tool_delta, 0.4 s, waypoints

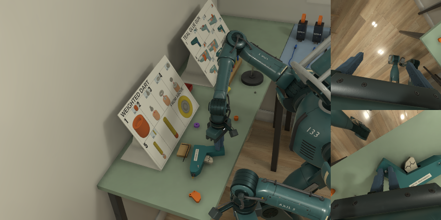R 94 1206 1142, 0 100 0, -64 0 -76, 13. L 113 1025 636, 0 100 0, -13 0 99, 110. Base. Camera 2068, -7 65 75, 99 10 0

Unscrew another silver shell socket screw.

R500500500500500501487 L500500500 B500500500
